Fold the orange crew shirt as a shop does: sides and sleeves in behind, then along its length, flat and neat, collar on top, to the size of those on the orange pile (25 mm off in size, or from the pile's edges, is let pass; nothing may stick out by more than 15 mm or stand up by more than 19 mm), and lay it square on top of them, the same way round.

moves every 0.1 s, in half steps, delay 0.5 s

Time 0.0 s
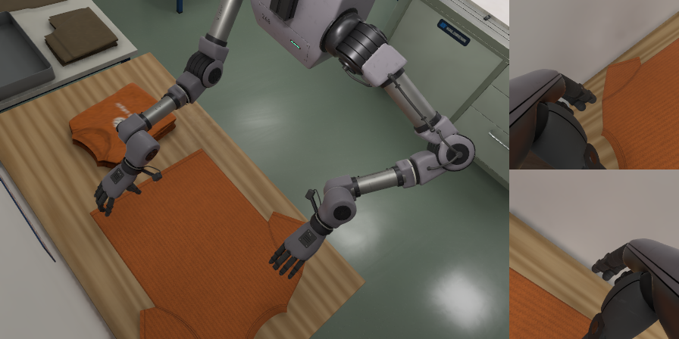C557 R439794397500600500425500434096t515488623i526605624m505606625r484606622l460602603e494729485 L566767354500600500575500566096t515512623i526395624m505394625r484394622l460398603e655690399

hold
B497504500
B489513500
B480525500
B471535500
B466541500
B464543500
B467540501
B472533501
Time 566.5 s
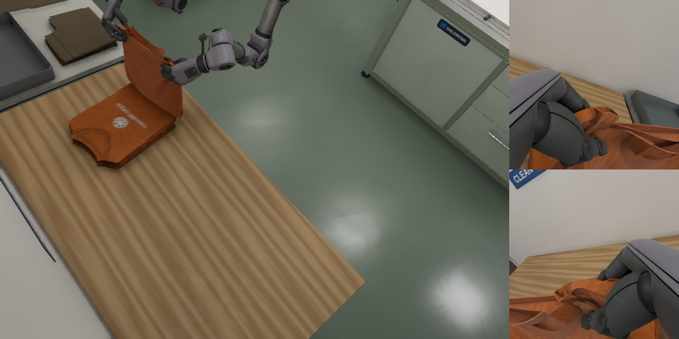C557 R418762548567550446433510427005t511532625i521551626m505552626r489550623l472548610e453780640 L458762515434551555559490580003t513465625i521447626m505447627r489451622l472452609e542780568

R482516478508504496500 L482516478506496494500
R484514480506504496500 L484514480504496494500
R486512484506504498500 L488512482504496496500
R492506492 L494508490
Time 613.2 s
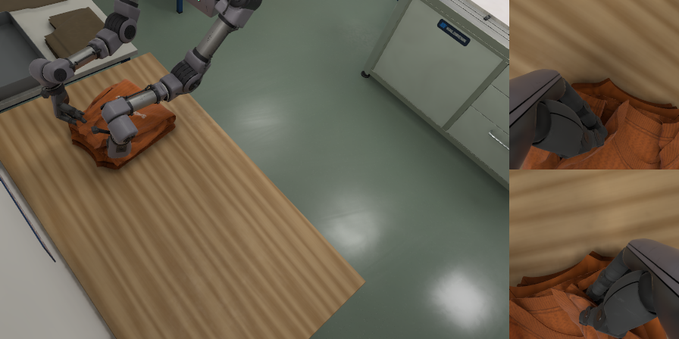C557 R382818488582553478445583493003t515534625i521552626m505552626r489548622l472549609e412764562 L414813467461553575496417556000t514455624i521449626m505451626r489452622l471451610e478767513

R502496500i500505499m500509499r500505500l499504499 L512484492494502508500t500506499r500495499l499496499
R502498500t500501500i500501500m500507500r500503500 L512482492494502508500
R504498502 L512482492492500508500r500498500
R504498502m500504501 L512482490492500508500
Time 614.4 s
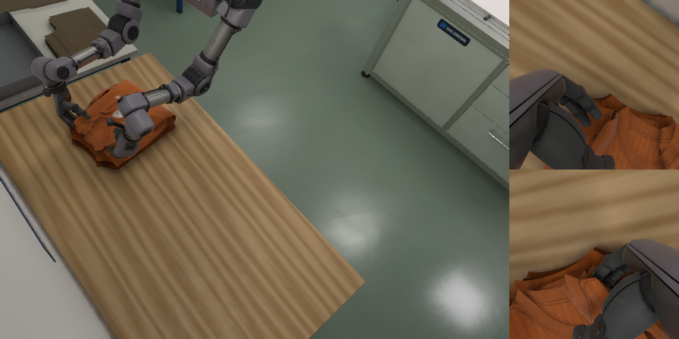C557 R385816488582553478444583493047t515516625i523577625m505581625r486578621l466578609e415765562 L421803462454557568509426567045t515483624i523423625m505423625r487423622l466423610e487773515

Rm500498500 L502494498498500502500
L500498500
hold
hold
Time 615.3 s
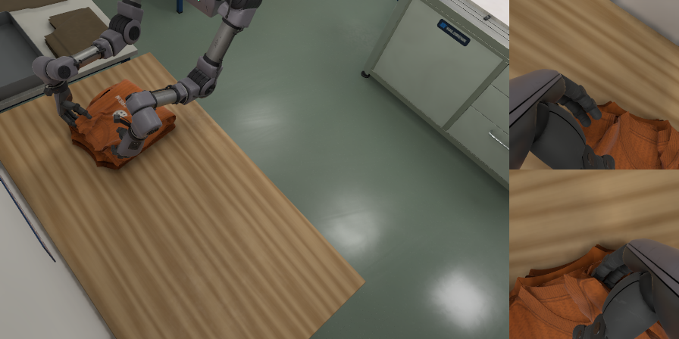C557 R386815488582553478445583493046t515516625i523577625m505577626r486578621l466578609e415765562 L423800460451558565513430571045t515483624i523423625m505423625r487423622l466423610e491774515

R492498488
R492498490498500500500
R492498488496500502500
R488498488494500504500
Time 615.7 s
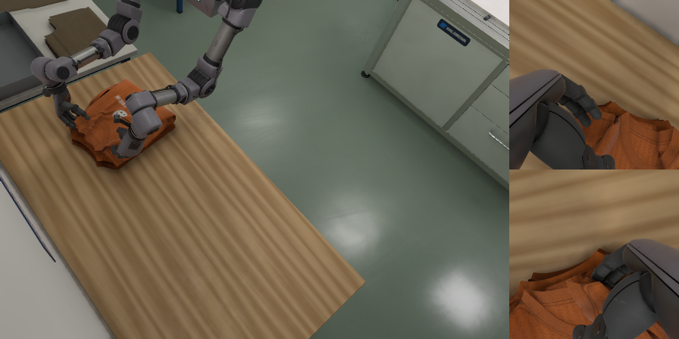C557 R384815486582553477444583492046t515516625i523577625m505577626r486578621l466578609e414764561 L423800460451558565513430571045t515483624i523423625m505423625r487423622l466423610e491774515

R486498488492500504500
R484498488492500506500
R484498490492500506500
R484496488490500506500
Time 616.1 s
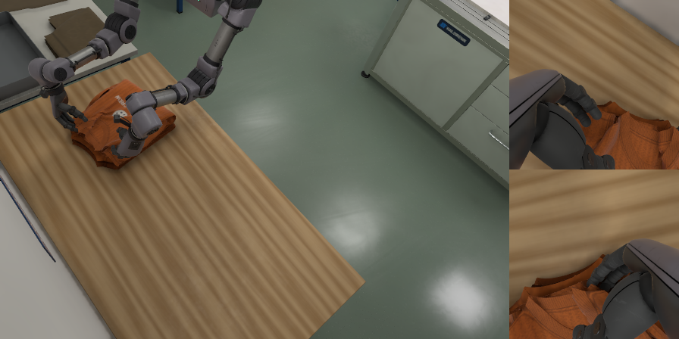C557 R383814483581554476443582490046t515516625i523577625m505577626r486578621l466578609e412762559 L423800460451558565513430571045t515483624i523423625m505423625r487423622l466423610e491774515

R484496488490500506500
R484496486490500506500
R486498488492500506500
R484492494490498506500
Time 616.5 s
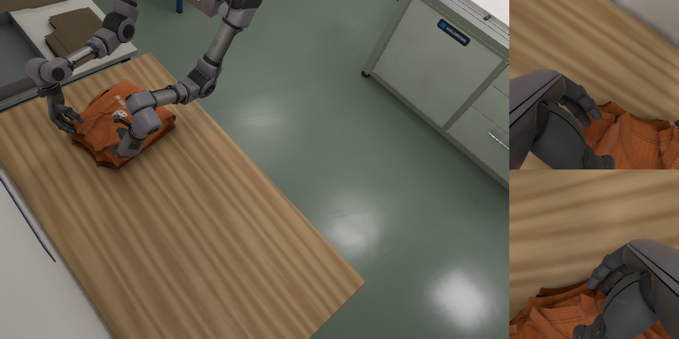C557 R380814481579555474440579486045t515516625i523577625m505577626r486578621l466578609e411761559 L423800460451558565513430571045t515483624i523423625m505423625r487423622l466423610e491774515

R482486500488498506500
R480486504488500506500
R480486506488500506500
R480486504488498506500
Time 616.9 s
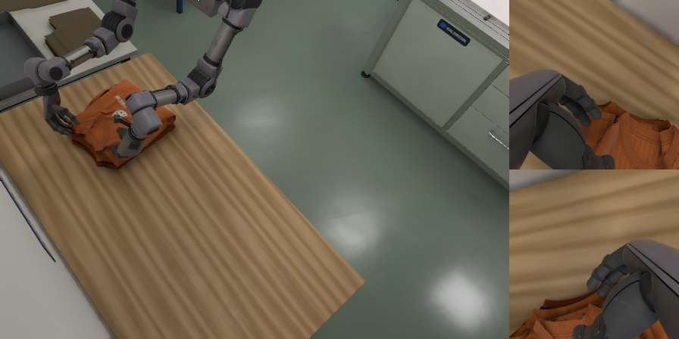C557 R376813478577557470437575480045t515516625i523577625m505577626r486578621l466578609e410761559 L423800460451558565513430571045t515483624i523423625m505423625r487423622l466423610e491774515

R482486502488498506500
R488490502
hold
hold
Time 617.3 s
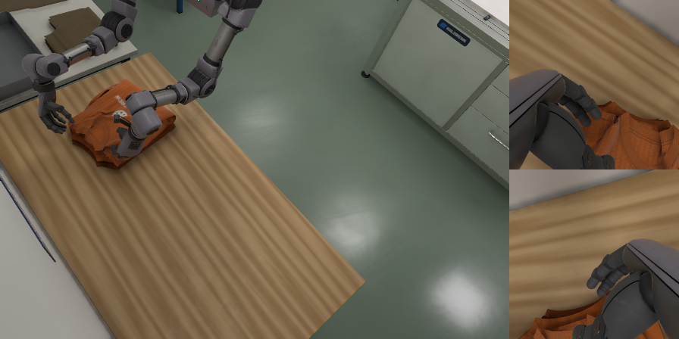C557 R372811478574557466434570474045t515516625i523577625m505577626r486578621l466578609e409762561 L423800460451557565513430571045t515483624i523423625m505423625r487423622l466423610e491774515

hold
R498490508490496506500t500497500i500503500m500504500r500503500l499503500 L502494498492504510500t500504500i500497500m500497500r500497500l499496500
R496478516478492510500t500495500i500505500m500505500r500504500l499505500 L504486496484510520500t500505500i500495500m500495500r500495500l499495500
R496476520474490512500l499504500 L508486496482512524500
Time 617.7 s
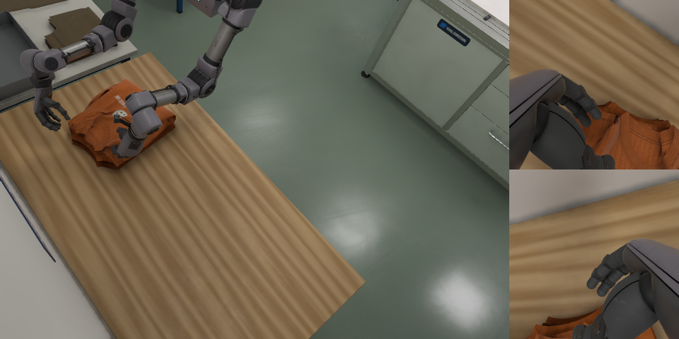C557 R369808478573558463432566468045t515516625i523577625m505577626r486578621l466578609e408764564 L423800460451558565513430571045t515483624i523423625m505423625r487423622l466423610e491774515

R496474518476490512500i500502500 L506484496482510524500
R496472518476490510500 L504484494482510524500
R496474520476490510500 L504486496482510524500
R494474520474490512500 L506486496482510524500
R494474520474490512500 L506486496482510522500
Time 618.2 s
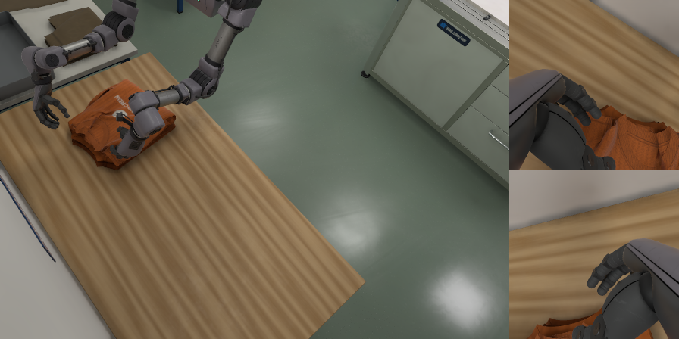C557 R368806480572558461430560462050t515514625i523580625m505580626r486580621l465580609e409767567 L424798459449558564520436574050t515486624i523421625m505421625r486420622l465420610e494776516

R496476518476490510500 L506484494482508522500
R494476518476490510500 L506486494482508524500
R496474518476490512500 L506486494482510524500
R496474518476490512500 L506486496482510524500
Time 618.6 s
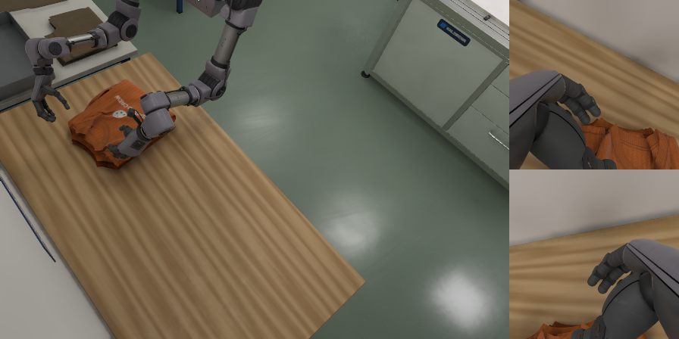C557 R367799484569556455429543445055t515512625i524582625m505582626r486581621l465582609e410773578 L424795458443556560539454580054t515488624i524418625m505418625r486418622l465418610e504779517

R494474520474490510500 L504484494482510524500
R494476518476488510500 L504488496482512522500
R498486512484484512500 L500492498484516514500
R504494504490480514500 L496496500486520506500
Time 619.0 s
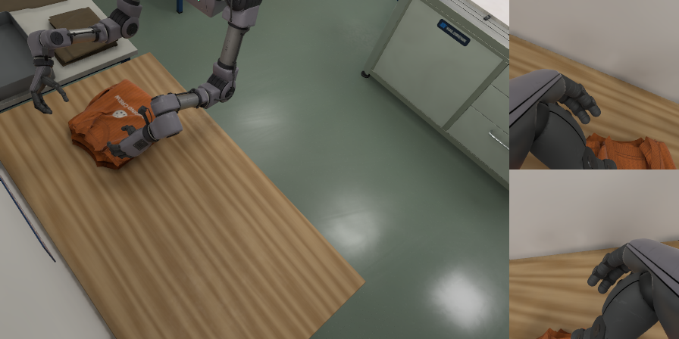C557 R366794488568554450430525433055t515512625i524582625m505582626r486581621l465582609e409776586 L426791456438554556551473582054t515488624i524418625m505418625r486418622l465418610e512780516

R506498500494476514500 L494498502486522502500
R504498502496476514500 L496500504486524502500
R506498504496476514500 L494498504484524502500
R506498502496476514500 L494498504484524500500
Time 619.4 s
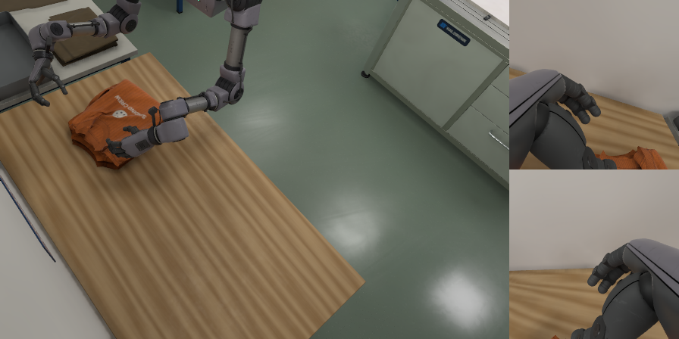C557 R365788492568551447435507424055t515512625i524582625m505582626r486581621l465582609e405777593 L426788456434551555561493579054t515488624i524418625m505418625r486418622l465418610e519779514

R506500500496476514500 L494498504484524500500
R506498500496478514500 L494498504486524500500
R508498502496478514500 L494498504486522502500
R506498502496476514500 L494498504484522502500
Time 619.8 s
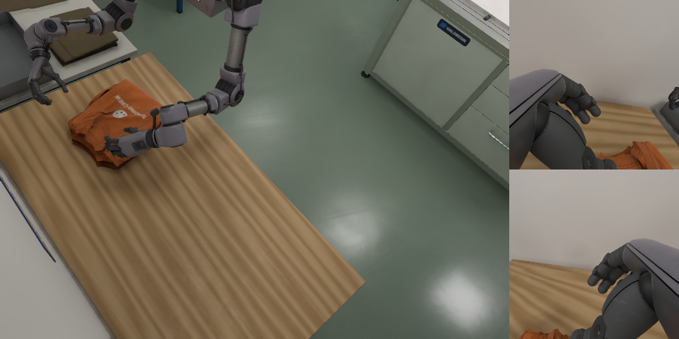C557 R366788493570557456449496414055t515512625i524582625m505582626r486581621l465582609e401775592 L426788456443556560574503567055t515488624i524418625m505418625r486418622l465418610e517777509

R506498502494476514500 L494498504484524500500
R506498502494478514500 L494498504486524500500
R506498502496478514500 L496500504486522502500
R508500502496476514500 L496498504484522502500
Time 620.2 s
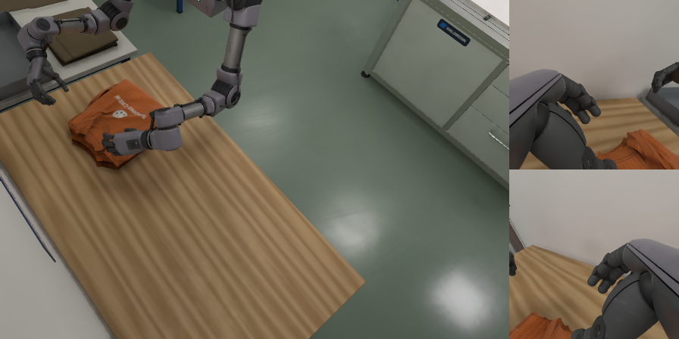C557 R368788494570563467466489407055t515512625i524582625m505582626r486581621l465582609e398773589 L425788457454563562585511552055t515488624i524418625m505418625r486418622l465418610e513775505

R508498500496476516500 L494498504484524500500
R508500502496478516500 L494498506484524500500
R506502500496484514500 L496504504486514500500
R506510498496492512500 L498510502486506502500
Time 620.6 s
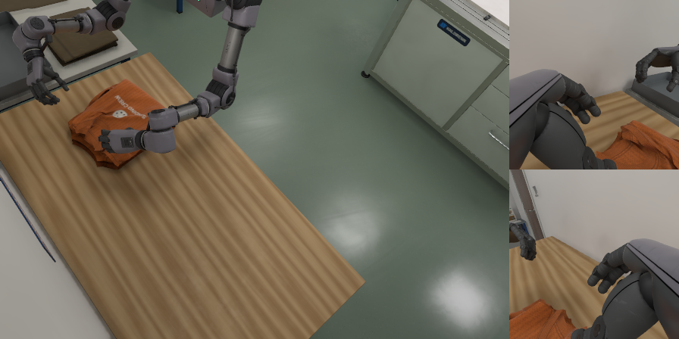C557 R369788494568570477485482403055t515512625i524582625m505582626r486581621l465582609e396771586 L424788458464570562592517535055t515488624i524418625m505418625r486418622l465418610e508773502

R508514496496496514500 L498514504484504502500
R510516496494498518500 L496516504482504502500
R510518496492498520500 L496518504480504502500
R510520496494496522500 L496518504478504502500
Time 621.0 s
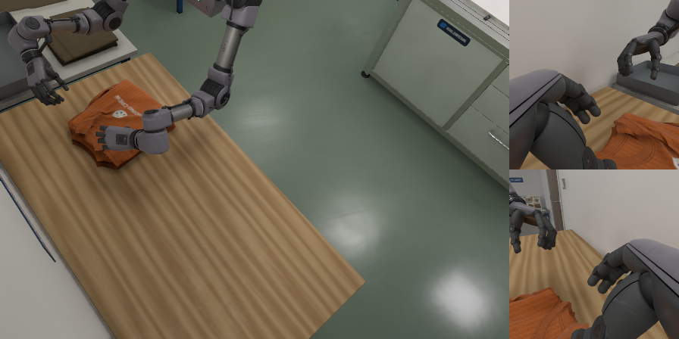C557 R371788495563577485503479402055t515512625i524582625m505582626r486581621l465582609e395769582 L423788459473577558596521517055t515488624i524418625m505418625r486418622l465418610e503771500

R510518494494496522500 L496520504476504502500
R512520494492496522500 L496520504476504502500
R512520496492494524500 L496520504476504502500
R512520494492494522500 L496520504476504502500
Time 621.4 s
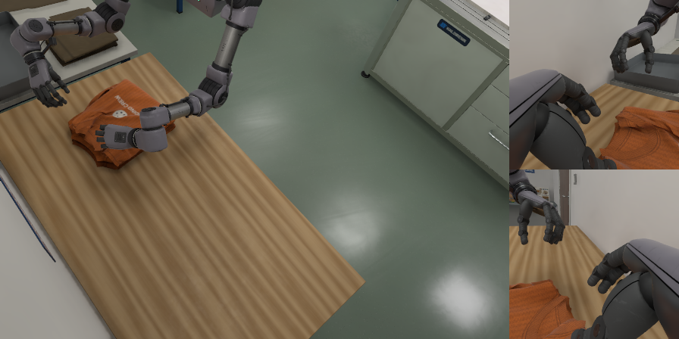C557 R372791494553583484509475403055t515512625i524582625m505582626r486581621l465582609e399771581 L422791459473583549596524511055t515488624i524418625m505418625r486418622l465418610e502773503

R510518494492496522500 L496520504478504502500
R510518496494496520500 L496518504480504502500
R508516496496498516500 L498514504484504502500
R506512496496498512500 L498510502486502502500
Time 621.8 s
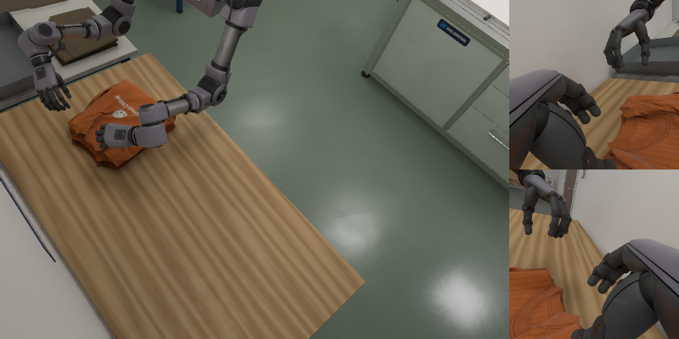C557 R374796493539590481517472405055t515512625i524582625m505582626r486581621l465582609e406773581 L421796460473590535596527503055t515488624i524418625m505418625r486418622l465418610e501775508

R504506498498498508500 L498506500
R500502500
hold
hold
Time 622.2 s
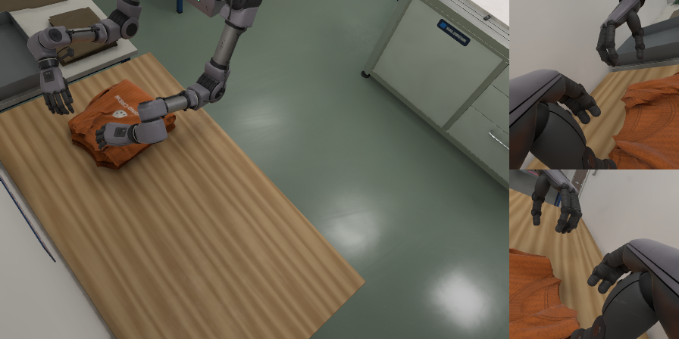C557 R376800492526594477524471407055t515512625i524582625m505582626r486581621l465582609e412775580 L421800460473594521596529496055t515488624i524418625m505418625r486418622l465418610e500777513

R504504500502490504500t500502500i500498500m500498500r500498500l500498500 L492504508494512496500t500497500i500502500m500502500r500502500
R508508498504480510500t500506500i500495500m500495500r500495500l501495500 L486508514490522492500t500494500i500505500m500505500r500505500l501504500
R506506496506476512500m500495500 L482508514490526490500t500494500
R508506496508478512500i500495500m500494500r500495500l501495500 L484510514490526490500t500495500i500505500m500505500r500505500
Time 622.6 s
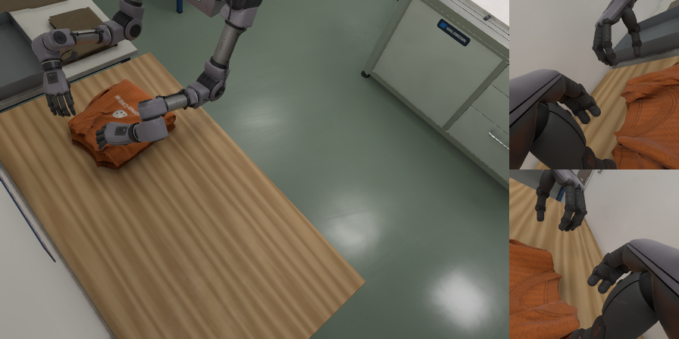C557 R376801491521595476526471408055t515512625i524582625m505582626r486581621l465582609e413775580 L420802460472595516595529494055t515488624i524418625m505418625r486418622l465418610e500777514

R508508498508478512500t500504500i500495500m500495500r500495500l501495500 L486510514488526490500t501500500i500501500m500501500r500504500l501504500
R508508498506476512500t500504500 L486510514490526490500t501491499i500505500m500502500l501504500
R508508496506476512500t500504499i500498500 L484510514490526492500t500501500i500502500l500499500
R508506496508478514500t501513498i500494499m500496499 L484510514488526492500t500497500i500502500r500501500l500501500
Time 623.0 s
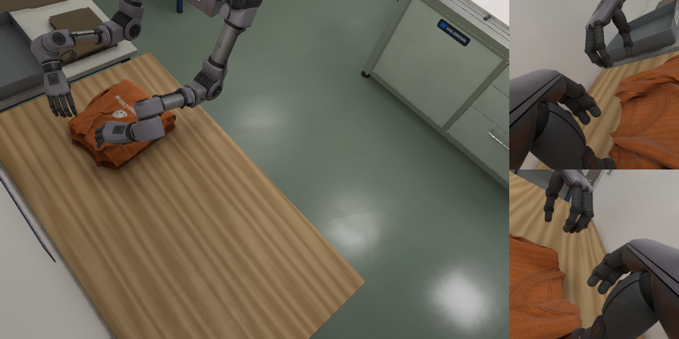C557 R377803491519596480537474411049t515515625i523579625m505579626r486578621l465579609e412773577 L418803462477596514595525482048t515484624i523421625m505421625r486421622l465420610e494775514

R510508498508476514500t499500500i500500501m500499500 L484510516488526490500t500489498i499507499m500505499
R508508498506478512500t500498501i500500501 L486510516490524490500t500501500i500501500m500502500
R504510498504488506500i500502500 L490512510494514494500t500503500i500499500
R502512498502496502500t500498500m500501500 L496514502
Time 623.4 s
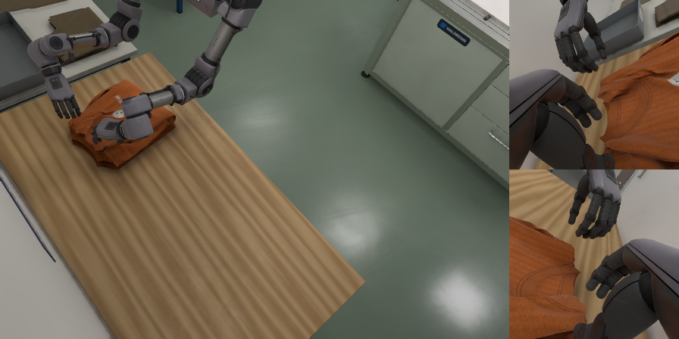C557 R378804491513598488554483417038t515520625i523573625m505573626r487573621l466573609e412770571 L416805465486599510591517462038t516478624i523426625m505424625r487426622l466425610e486772514

R502516500 L500518500m500499500
R502518500 L500522500
R500520500 L500526502
R500522500 L500526502
